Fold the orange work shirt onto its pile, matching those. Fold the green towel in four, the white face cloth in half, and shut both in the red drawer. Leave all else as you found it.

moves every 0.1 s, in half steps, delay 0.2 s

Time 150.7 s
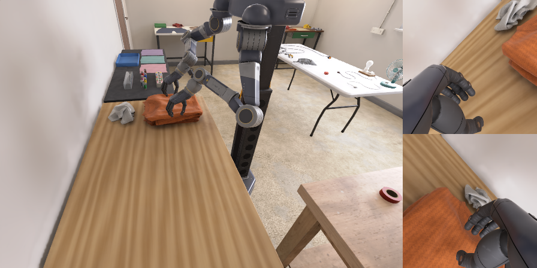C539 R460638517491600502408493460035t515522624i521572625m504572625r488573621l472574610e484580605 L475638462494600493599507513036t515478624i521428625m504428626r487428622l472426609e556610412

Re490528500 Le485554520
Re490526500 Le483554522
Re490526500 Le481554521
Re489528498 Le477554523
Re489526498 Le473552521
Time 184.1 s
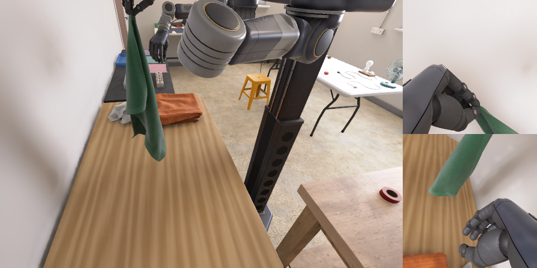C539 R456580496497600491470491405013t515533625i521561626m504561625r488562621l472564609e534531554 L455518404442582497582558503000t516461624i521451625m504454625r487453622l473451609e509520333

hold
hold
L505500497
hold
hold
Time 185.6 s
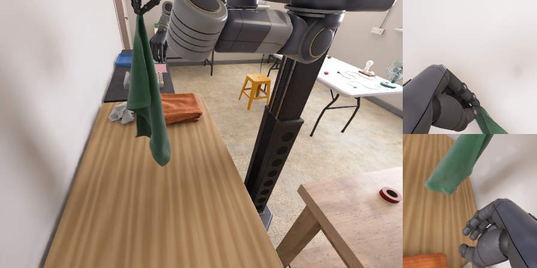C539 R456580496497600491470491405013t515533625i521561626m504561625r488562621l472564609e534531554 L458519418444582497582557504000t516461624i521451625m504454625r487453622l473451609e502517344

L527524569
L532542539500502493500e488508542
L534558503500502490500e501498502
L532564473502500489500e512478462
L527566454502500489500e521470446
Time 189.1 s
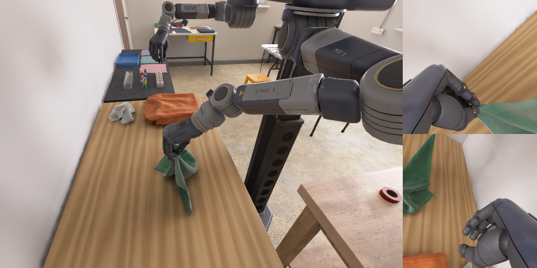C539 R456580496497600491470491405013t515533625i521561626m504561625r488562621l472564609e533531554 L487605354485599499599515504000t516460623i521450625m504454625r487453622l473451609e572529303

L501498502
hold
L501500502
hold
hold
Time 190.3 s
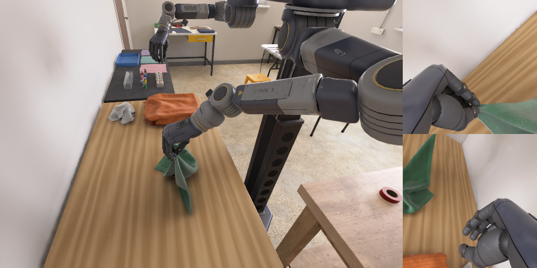C539 R456581495497600491470491405014t515533625i521561626m504561625r488562621l472564609e533531554 L486605354485599499599515505000t516460623i521450625m504454625r487453622l473451609e571529303

R502542437502510499500r500511500e478506496
R501546431503512500500e468502493
R501546431501514502500e467506491
R502546430500514500500e460506489
R502548433500514500500e450498484
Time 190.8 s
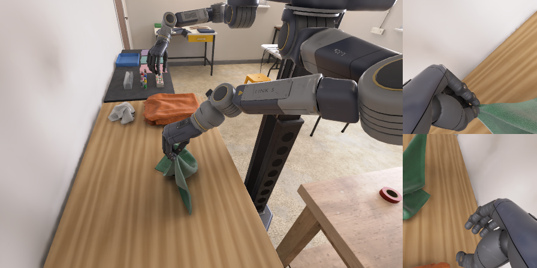C539 R456592478497600493460492409039t515520625i521574626m504574625r488575621l472577609e526533552 L486605354485599499599515505000t516460623i521450625m504454625r487453622l473451609e571529303

R502548433500514500500
R502546433501514502500
R503546432501514502500
R504546433500516500500
R504548433500516500500
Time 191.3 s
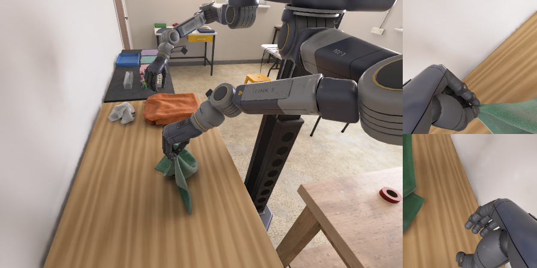C539 R455605462497600494450493414039t515520625i521574626m504574625r488575621l472577609e515533548 L486605354485599499599515505000t516460623i521450625m504454625r487453622l473451609e571529303

R503548432500516500500
R502548433502518499500
R503548434503518500500
R506548435501518502500
R504548436500516500500
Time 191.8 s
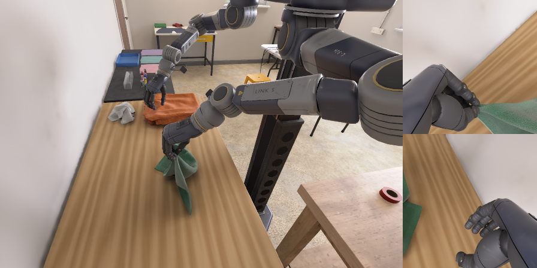C539 R456618443497600496437495422040t515520625i521574626m504574625r488575621l472577609e502546538 L486605354485599499599515505000t516460623i521450625m504454625r487453622l473451609e571529303

R504548433502514499500
R503546432503514500500e487562429
R506544432502514499500
R506544432502514499500
R506546432500514500500
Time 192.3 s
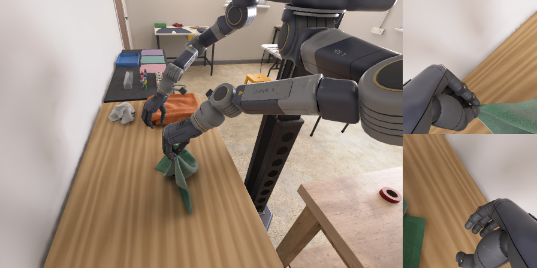C539 R457633422498600498426497433040t515520625i521574626m504574625r488575621l472577609e498572517 L486605354485599499599515505000t516460623i521450625m504454625r487453622l473451609e571529303

R507548434500514500500
R508552438502518499500e498534421
R507558444502520499500e499526422
R507566461502514499500
R505572479500508500500
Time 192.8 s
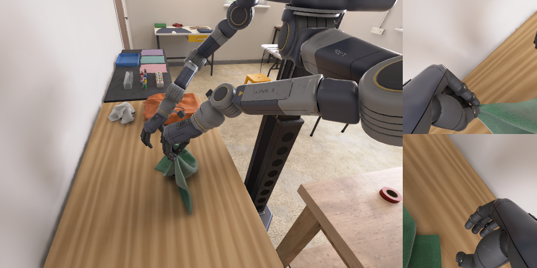C539 R458645406500600499417500444040t515520625i521574626m504574625r488575621l472577609e498581500 L486605354485599499599515505000t516460623i521450625m504454625r487453622l473451609e571529303

R503564490
R502550496498502501500
R502536499
R501524502
R501510502
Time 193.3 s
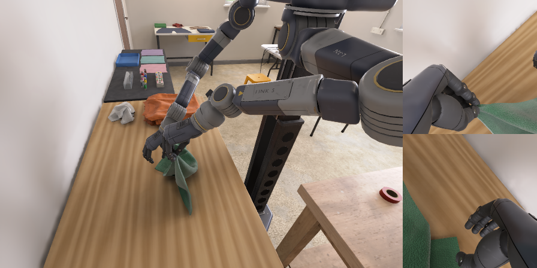C539 R459662401500600500414500449040t515520625i521574626m504574625r488575621l472577609e501586488 L486605354485599499599515505000t516460623i521450625m504454625r487453622l473451609e571529303

hold
hold
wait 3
R501498504
hold
Re493494500
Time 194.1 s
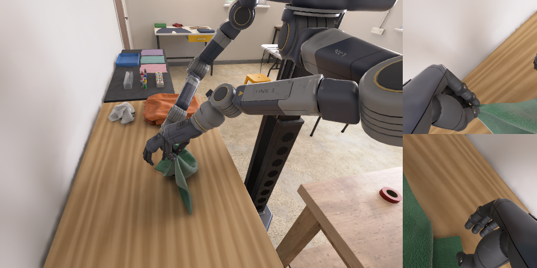C539 R459665401500600500414500449040t515520625i521574626m504574625r488575621l472577609e502587486 L486605354485599499599515505000t516460623i521450625m504454625r487453622l473451609e571529303

R502500503
hold
hold
R501510502
R498520501
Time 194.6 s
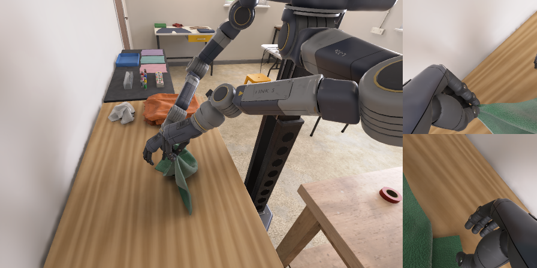C539 R459665401500600500414500449040t515520625i521574626m504574625r488575621l472577609e501586487 L486605354485599499599515505000t516460623i521450625m504454625r487453622l473451609e571529303

R498524501
R498522501
R500518500
R498514501
R500514503
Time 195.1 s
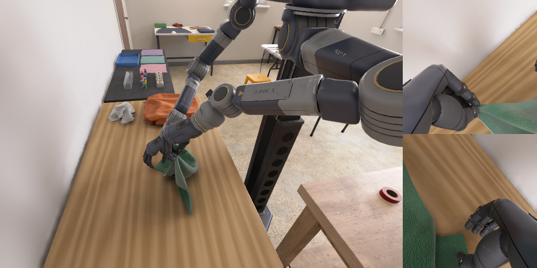C539 R458671401500600500414500449040t515520625i521574626m504574625r488575621l472577609e502587484 L486605354485599499599515505000t516460623i521450625m504454625r487453622l473451609e571529303

R501514502
R501512502
R501508502
R502506503
hold
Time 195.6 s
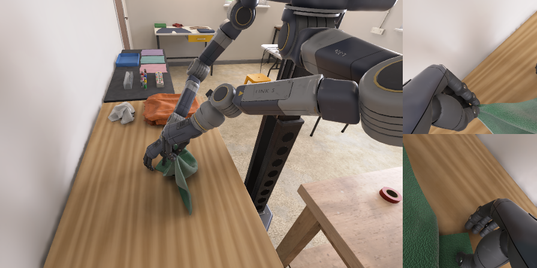C539 R458674401500600500414500449040t515520625i521574626m504574625r488575621l472577609e502587482 L486605354485599499599515505000t516460623i521450625m504454625r487453622l473451609e571529303

R502502503
Rt501499500
Rt501505500i500494500m500496500r500496500l500497500
Rt501506500m500495500r500495500l500496500
Rt500505500i500493500m500495500r500495500l500496500
Rt500505500i500493500m500495500r500495500l500495500
Rt500505500i500493500m500495500r500495500l500495500
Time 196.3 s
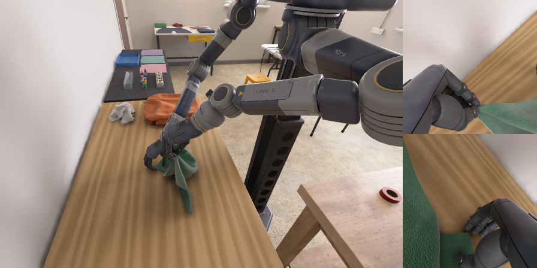C539 R458674401500600500414500449033t515522625i521569626m504570625r488571621l472573609e502587482 L486605354485599499599515505000t516460623i521450625m504454625r487453622l473451609e571529303

Ri500493500m500495500r500495500l500495500
Rt501506500i500493500m500495500r500495500l501494500
Rt501506500i500493500m500495500r500495500l501494500
Rt501507500i500493500m500495500r500495500l500494500
Rt500507499i500492499m500495500r500495500l500494500
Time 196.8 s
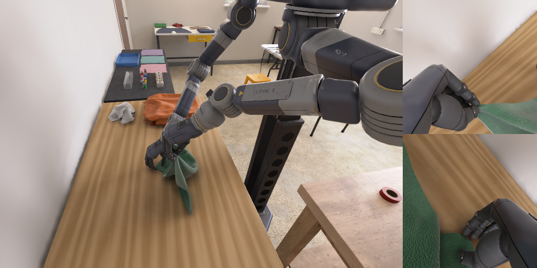C539 R458674401501600500414500449022t514525625i521560626m504564625r488564621l472567609e502587482 L486605354485599499599515505000t516460623i521450625m504454625r487453622l473451609e571529303

Rt500508500i500492499m500495500r500495500l500494500
Rt500508499i500493498m500495500r500495500l500494500
Rt501503500m500494500r500495500l500494500
Rt501502499m500494500r500495500l500494500
Rm500494500r500495500l500494500
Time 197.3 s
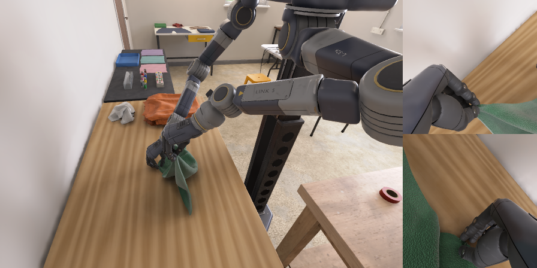C539 R458674401501600500414500449005t514531625i521548625m504555626r488556622l472556610e502587482 L486605354485599499599515505000t516460623i521450625m504454625r487453622l473451609e571529303

Rt501505499r500494500
Rt502515496i500496498m500498498r500495500
Rt503524492i499491496m501496496
Rt504531488i498488494m501495496
hold
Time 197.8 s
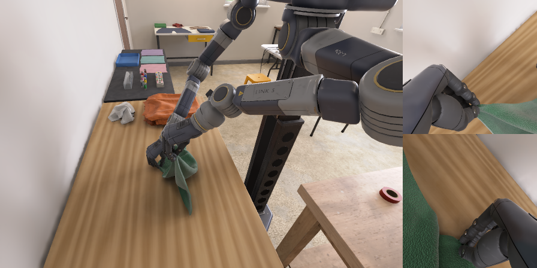C539 R458674401500600500414500449001t514531625i521545624m504549626r487548622l472549610e502587482 L486605354485599499599515505000t516460623i521450625m504454625r487453622l473451609e571529303

Rt504523491
hold
Rm500496498
Rt505521491m500495498
hold
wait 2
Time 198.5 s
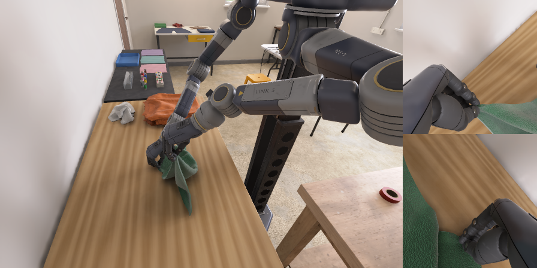C539 R458674401500600500414500449000t513541623i522544624m504548624r487547622l472549610e502587482 L486605354485599499599515505000t516460623i521450625m504454625r487453622l473451609e571529303

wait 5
R502494503
R502484503
R501472502
R501462502e489492515
R499458506501502502500e488492518
R499458508500504503500e495494518
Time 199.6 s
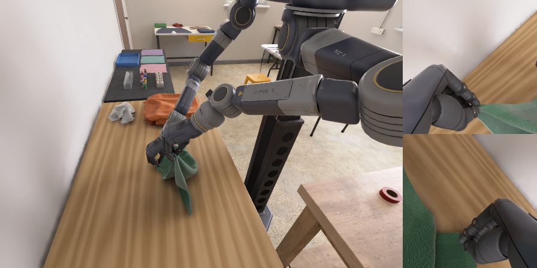C539 R458669401500600500414500449000t513542623i522545624m504548624r487547622l472549610e501587485 L486605354485599499599515505000t516460623i521450625m504454625r487453622l473451609e571529303

R500458510
R498460511498502501500i497490495m501496498r500502500l500501500
R497470510i497492496r500504500l500504500
R497478507500502500500t504517493i498494497m500496498
R499488506t503508496i499497498m499499499
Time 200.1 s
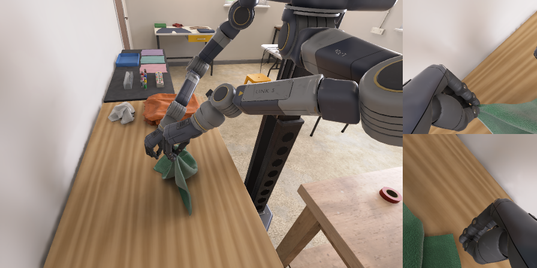C539 R457659403499600499413498451000t513542623i521547624m505549625r487549622l472550610e501586490 L486605354485599499599515505000t516460623i521450625m504454625r487453622l473451609e571529303

Rt502499500i501501500m499501500
Rt502498500i500502500
R503498500
Rt501499500
R504500502t501494501i501507502m500507502r500507501l499506501
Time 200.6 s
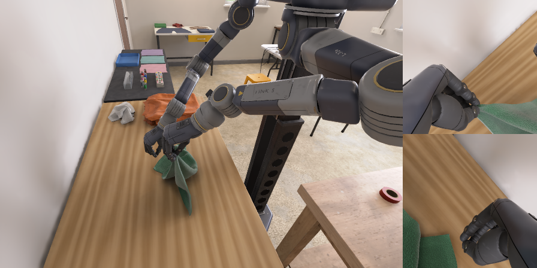C539 R456657403499600499412499452000t513540623i521550625m504550625r487551622l472553610e501586490 L486605354485599499599515505000t516460623i521450625m504454625r487453622l473451609e571529303

R506504501500502500500t501483502i502519503m499516502r500514501l498516501
R510508500t501477501i500528501m500526501r500525501l500523500
R513512501500502500500t500481500i499520499m501518499r500519499
R514514502i499511498m501513499l501510499
R514512502500504497500t500496500r500505499l501506499
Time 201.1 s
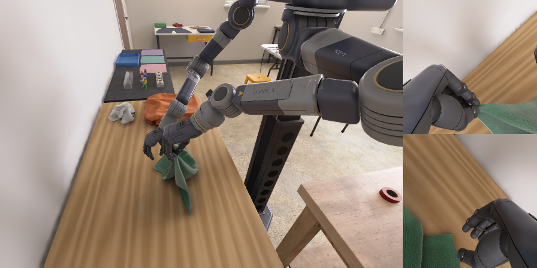C539 R458658403499600499412499453034t514522624i522572627m503570626r487570623l471572611e502586490 L486605354485599499599515505000t516460623i521450625m504454625r487453622l473451609e571529303

R513514501t501500501i499501500
R512514499
R510516500500502500500t501501500
R508516501
R506512501
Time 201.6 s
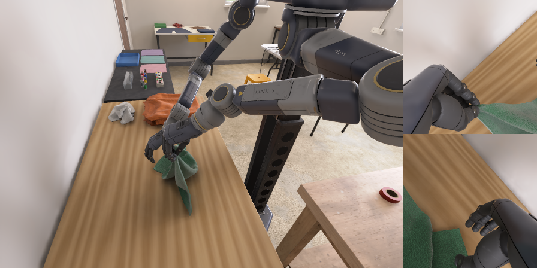C539 R461663403500600500411500455047t515516625i521578626m504578626r487578622l472580609e504588488 L486605354485599499599515505000t516460623i521450625m504454625r487453622l473451609e571529303

R504510502
R504508502
hold
R501500502
hold
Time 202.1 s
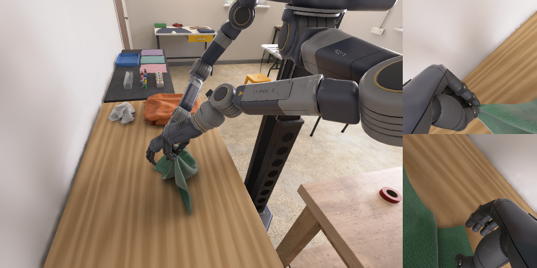C539 R462666402500600500411500455047t515516624i521578626m504578626r487578622l472580609e505589487 L486605354485599499599515505000t516460623i521450625m504454625r487453622l473451609e571529303

hold
R502508503
R502516503e494498492
R501520502
R501520502
R501516502
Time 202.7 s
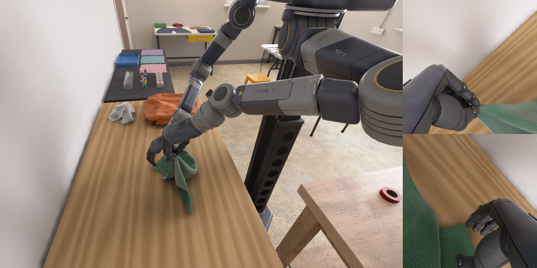C539 R462669402500600500411500455047t515516624i521578626m504578626r487578622l472580609e505589486 L486605354485599499599515505000t516460623i521450625m504454625r487453622l473451609e571529303

R502512503
R502510503
R501512502
R501512502
R501510502
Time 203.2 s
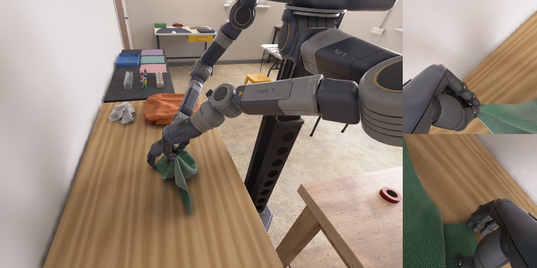C539 R462673402500600500411500455047t515516624i521578626m504578626r487578622l472580609e505589484 L486605354485599499599515505000t516460623i521450625m504454625r487453622l473451609e571529303

R501506502
hold
hold
Rt500504500i500495500m500496500r500496500l500496500
Rt500505500m500495500r500495500l500495500
Ri500494500m500495500r500495500l500495500
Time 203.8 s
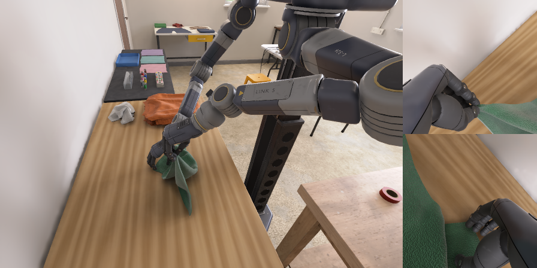C539 R462674402500600500411500455047t515516624i521577626m504578625r487578622l472580609e505589483 L486605354485599499599515505000t516460623i521450625m504454625r487453622l473451609e571529303

Rt500505500i500494500m500495500r500495500l500495500
Ri500494500m500495500r500495500l500495500
Rt500504500i500494500m500495500r500495500l500495500
Rt500505500i500493500m500495500r500495500l500495500
Rt500505500i500493499m500495500r500495500l500495500
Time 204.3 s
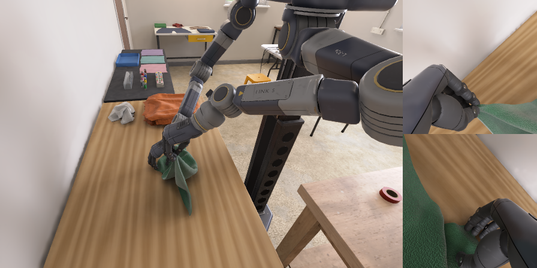C539 R462674402500600500411500455034t515520624i521569626m504570625r487570622l472572609e505589483 L486605354485599499599515505000t516460623i521450625m504454625r487453622l473451609e571529303

Rt500505500i500493499m500495500r500495500l501495500
Rt500506500i500494500m500496501r500495500l501494500
Rt500506500i500495500m500496500r500495500l500495500
Rt500507500i500495500m500495500r500495500l500495500
Rt500507500i500494500m500495500r500495500l500495500
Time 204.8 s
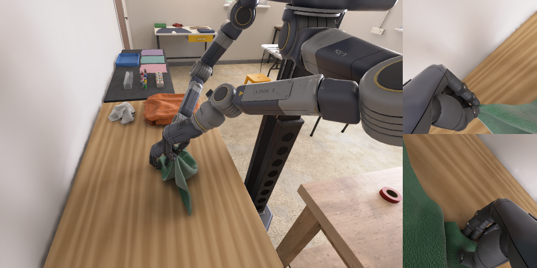C539 R462674402500600500411500455022t515525625i521560626m504562625r487562622l473563609e505589483 L486605354485599499599515505000t516460623i521450625m504454625r487453622l473451609e571529303

Rt500507499i500494500m500495500r500494500l500495500
Rt501508499i500494499m500495500r500494500l500495500
Rt501507499i500493499m500495500r500494500l500495500
Rm500495500r500494500l500494500
Rt500502500i500494499m500495500r500494500l500494500
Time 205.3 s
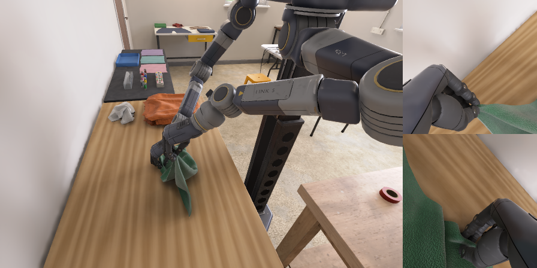C539 R462674402500600500411500455007t515532625i521553626m504555625r487553622l472556609e505589483 L486605354485599499599515505000t516460623i521450625m504454625r487453622l473451609e571529303

Rm500495500
Rt500505499i500497499m500499499
Rt501515496i499492497m500497498
Rt502524492i499487495m501495497
Rt503530488i498483493m501492496
hold
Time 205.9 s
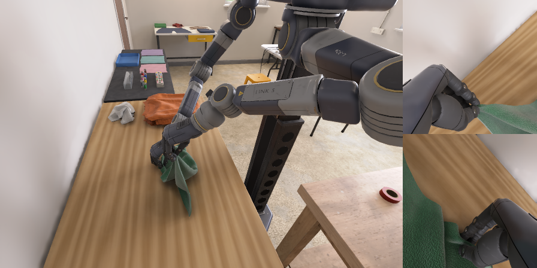C539 R462674402500600500411500455004t515532625i521551626m504551625r487547622l472549609e505589483 L486605354485599499599515505000t516460623i521450625m504454625r487453622l473451609e571529303

Rt503530488
hold
Rt503530488
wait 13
Le501508502
Le518534505
Le533558509
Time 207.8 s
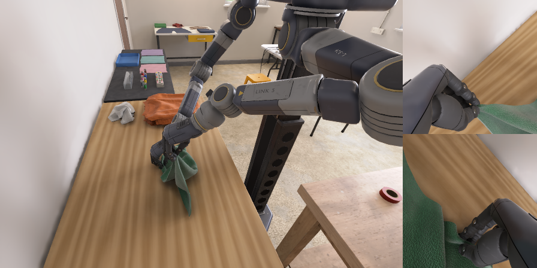C539 R462674402500600500411500455003t515533625i523550625m504551625r487548623l472549609e505589483 L486605354485599499599515504000t516460623i521450625m504454625r487453622l473451609e571529303

Le536566514
Le534566517
Le535568522
Le530570528
R502502503 Le524562527
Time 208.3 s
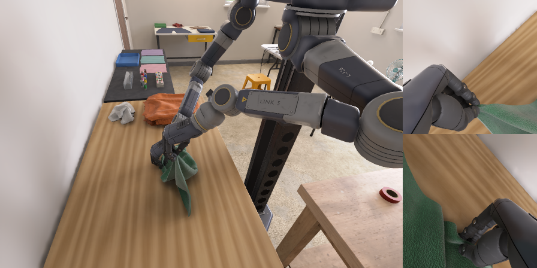C539 R462674402500600500411500455003t515533625i523550625m504551625r487548623l472549609e505589483 L486605354485599499599515504000t516460623i521450625m504454625r487453622l473451609e581547307

R502488503 L501496502
R502472503m501491496 L498492501
R501450504e496492522 L496488501
R497434510500502503500e494490529 L496484501e489496495
R493428517498502504500e495492535 L492480499
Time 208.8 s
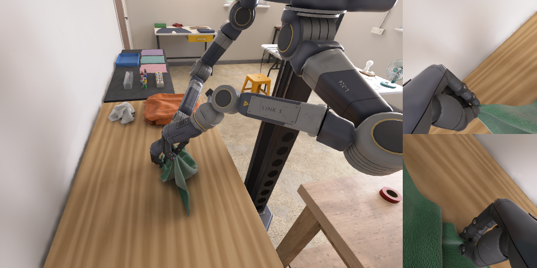C539 R462668402500600500411500455003t516533625i523550625m505551626r487548623l472549609e505589486 L486604353485599499599515504000t516460623i521450625m504454625r487453622l473451609e584554309

R490430524498502504500e499492537 L490478497
R487432526498502504500e497490534 L489476495
R487434526500502503500e494490533 L488476496
R488434528500502503500e493488532 L488476496
R488432528 L488478496
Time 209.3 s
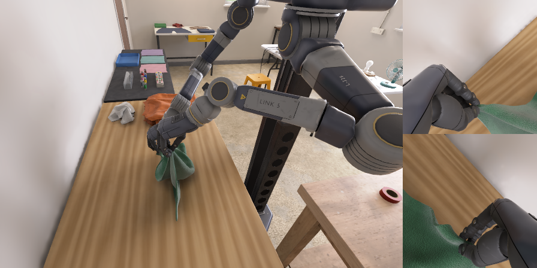C539 R459651407497600498410496457003t516533625i523550625m505551626r487548623l472549609e505587494 L483599352485599499599515504000t516460623i521450625m504454625r487453622l473451609e582551308

R488432528498502501500 L488478496
R489434530500502503500 L489476498
R490434531500502503500e490482527 L490476497
R489436532e488478528 L489478495
R489436532498502501500e490478527 L488478496
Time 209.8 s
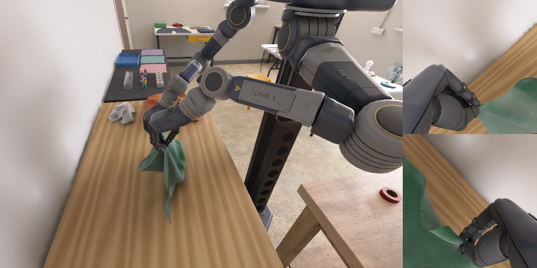C539 R455633415494600498409494459003t515533625i523550626m505551626r487548623l472549609e504584503 L479593351485599499599515504000t516460623i521450625m504454625r487453622l473451609e577547306

R489436532e490480527 L489478498
R490436534e488480525 L490478497
R490434534500502503500e490478524 L489478498
R490434534e490476524 L488476496
R490436534e489474522 L488476496
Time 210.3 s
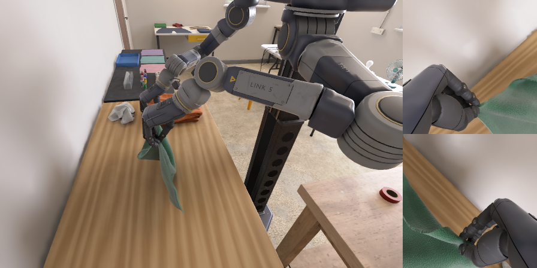C539 R451614424493600497409492460003t515533625i523550626m505551626r487548623l472549609e501578512 L475587349486599499599514504000t516460623i521450625m504454625r487453622l473451609e573542304

R489436532498502501500e488474521 L489478498
R489434530500502503500 L489476498
R489432530 L488474496
R491432529500500503500 L486474498
R491432526 L487474499
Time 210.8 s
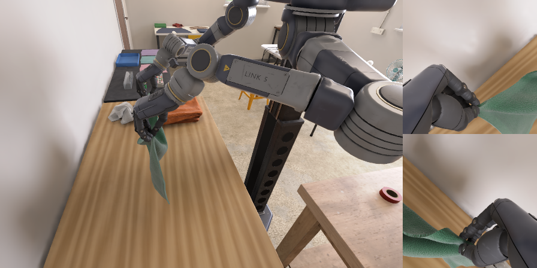C539 R448596433491600496408490461003t515533625i523550626m505551626r487548623l472549609e498571518 L471580348485599499599515505000t516460623i521450625m504454625r487453622l473451609e569537303

R491432526498500501500e483464514 L487472499
R491432526500500503500e482462515 L486472498
R490434524e484466512 L486474498
R491444519500500503500e486472508 L489476498
R495456513e488478504 L492480499
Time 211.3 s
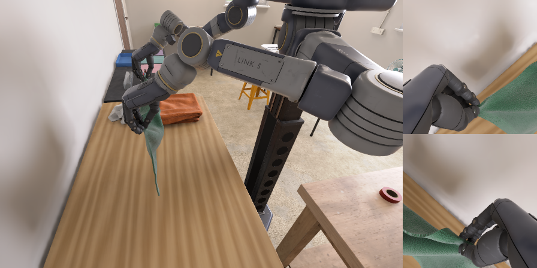C539 R445578439489599496409488461003t515533625i523550626m505551626r487548623l472549609e494562522 L467573347486599499599514505000t516460623i521450625m504454625r487453622l473451609e565533303

R499468508498500501500e492484503 L496486501
R499478506t503530488e494488502 L497488500
Re496494501
hold
hold
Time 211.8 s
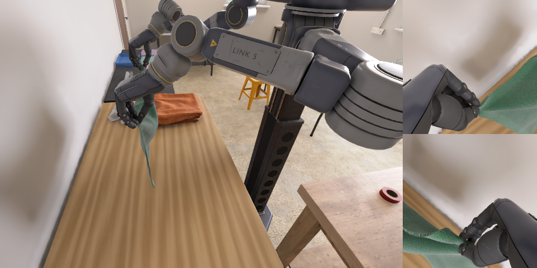C539 R443570441488599495409487461003t515533625i523550626m505551626r487548623l472549609e492558523 L465570347485599499599515504000t516460623i521450625m504454625r487453622l473451609e563531303

R503498500
hold
hold
R503500500 L504500502
hold
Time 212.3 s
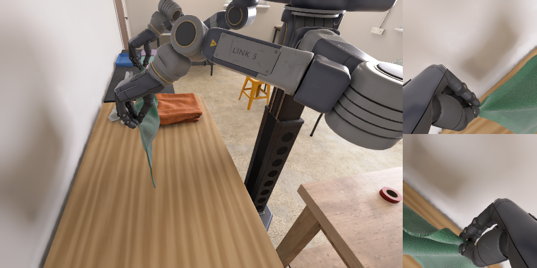C539 R443570441488599495409487462003t515533625i523550626m505551626r487548623l472549609e492558523 L465570347485599499599515505000t516460623i521450625m504454625r487453622l473451609e563531303

hold
R503498500
hold
hold
hold
